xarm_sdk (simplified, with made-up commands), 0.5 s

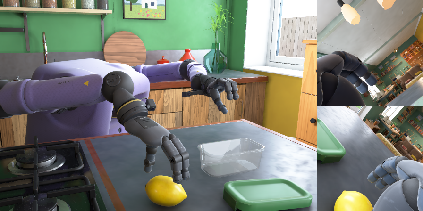R 615 -525 68, 18 -8 -98, 88 -43 20, 83, tips 16 -11 104, 26 90 107, 7 90 107. L 671 -172 140, 56 -59 -59, -42 41 -81, 44, tips 17 -10 106, 26 -70 107, 7 -70 107. Camera 826 -1036 329, -39 89 -23, 92 40 0
right.set_servo_cartesian([615.4, -525.0, 68.0, 168.7, -0.7, 64.0])
right.set_gripper_position(850)
right.move_thumb(16.4, -11.0, 104.0)
right.move_index(26.3, 89.8, 106.6)
right.move_middle(7.2, 89.8, 106.6)
left.set_servo_cartesian([671.3, -171.8, 139.9, -125.9, -1.0, -136.0])
left.set_gripper_position(451)
left.move_thumb(16.7, -10.1, 105.6)
left.move_index(26.3, -69.6, 106.8)
left.move_middle(7.2, -69.6, 106.8)

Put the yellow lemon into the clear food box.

right.set_servo_cartesian([622.4, -528.1, 34.4, 168.2, -0.8, 63.9])
right.move_thumb(16.3, -9.8, 105.2)
right.move_index(26.3, 89.5, 106.8)
right.move_middle(7.2, 89.0, 106.7)
left.set_servo_cartesian([671.3, -171.6, 139.8, -125.9, -1.0, -136.0])
left.set_gripper_position(449)
left.move_thumb(16.9, -10.6, 105.6)
